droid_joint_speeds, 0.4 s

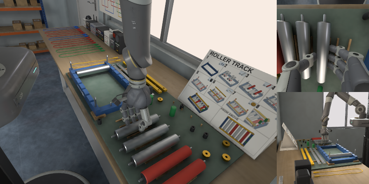R joints 12 47 28 123 -78 34 -45, 487 59 869, 5 -13 -99, -33 93 -14, 31, tips 0 -29 175, 30 26 178, 0 26 178, -30 26 178. Torso joints 870. Base. Camera 341 -391 1363, 24 78 -58, 97 -24 8

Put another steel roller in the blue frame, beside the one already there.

[0.23, -0.31, 0.31, 0.07, 0.42, 0.22, -0.49, 0.89, 0.000, 0.000, 0.000, 0.000, 0.000, 0.000, 0.000, 0.000, 0.000, 0.000, 0.000, 0.000, 0.000, 0.000, 0.000, 0.000]
